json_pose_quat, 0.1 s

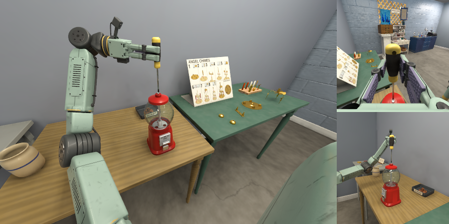R 639 -261 477, -57 -81 -13, -82 57 -1, 31. Base. Camera 230 -49 522, 70 -46 -55, -55 -83 0
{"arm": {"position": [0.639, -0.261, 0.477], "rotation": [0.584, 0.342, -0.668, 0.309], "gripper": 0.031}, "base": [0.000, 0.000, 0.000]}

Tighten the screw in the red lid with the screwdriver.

{"arm": {"position": [0.638, -0.260, 0.479], "rotation": [0.558, 0.398, -0.633, 0.360], "gripper": 0.019}}
